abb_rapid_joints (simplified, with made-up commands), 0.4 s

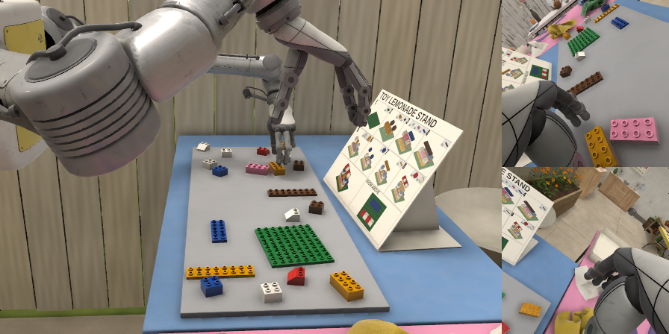R joints 68 68 -34 106 -111 93 -134, 611 -249 350, 0 0 -100, 100 0 0, 104, tips 9 -10 133, 25 112 135, 7 113 135, -11 113 131. L joints 48 64 -44 75 112 -73 -70, 652 421 64, 0 -1 -100, -16 99 -1, 74, tips 11 -6 134, 25 -95 136, 6 -95 136, -11 -43 71. Torso joints 695. Base. Camera 447 -998 538, 9 94 -34, 100 -8 2
T_ROB_R: MoveAbsJ [67.9,67.8,-34.0,105.9,-110.9,92.6,-133.9], v10, fine, tool0;
T_ROB_R: g_MoveTo 103.7;
T_ROB_R: Set_thumb [8.8,-9.9,133.1];
T_ROB_R: Set_index [24.9,112.2,134.9];
T_ROB_R: Set_middle [6.5,112.7,135.3];
T_ROB_R: Set_ring [-11.4,113.1,131.3];
T_ROB_L: MoveAbsJ [47.5,64.0,-44.4,74.8,111.6,-73.4,-70.4], v10, fine, tool0;
T_ROB_L: g_MoveTo 73.6;
T_ROB_L: Set_thumb [11.2,-5.6,134.4];
T_ROB_L: Set_index [25.3,-95.5,135.6];
T_ROB_L: Set_middle [6.4,-95.3,135.5];
T_ROB_L: Set_ring [-10.6,-43.4,71.4];
Set_torso [694.7];
Set_base [0.0,0.0,0.0];

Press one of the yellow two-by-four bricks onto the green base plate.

T_ROB_R: MoveAbsJ [67.9,67.7,-34.0,105.8,-110.9,92.6,-133.9], v10, fine, tool0;
T_ROB_L: MoveAbsJ [47.4,63.1,-44.6,73.6,111.2,-74.0,-71.7], v20, fine, tool0;
T_ROB_L: g_MoveTo 73.5;
T_ROB_L: Set_thumb [11.0,-5.7,134.4];
T_ROB_L: Set_index [25.3,-95.2,135.6];
T_ROB_L: Set_middle [6.4,-95.5,135.5];
T_ROB_L: Set_ring [-10.6,-43.1,71.0];
